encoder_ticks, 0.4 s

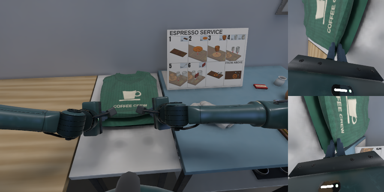R joints 69 39 -94 115 -158 65 -4, 507 -79 65, 69 19 -69, 70 2 71, 9. L joints 92 41 -121 119 -158 55 16, 502 121 67, 70 -19 -69, -70 0 -71, 9. Torso joints 398. Base. Head -5 42. Camera 113 -7 512, 74 -7 -67, -9 -100 0
2830,2487,979,3359,254,2790,2007,9,3095,2513,666,3399,251,2670,2228,9,398,0,0,2048,1990,2526

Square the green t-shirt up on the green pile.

2827,2490,979,3367,250,2794,2010,7,3094,2514,666,3407,248,2676,2231,7,398,0,0,2048,1990,2526
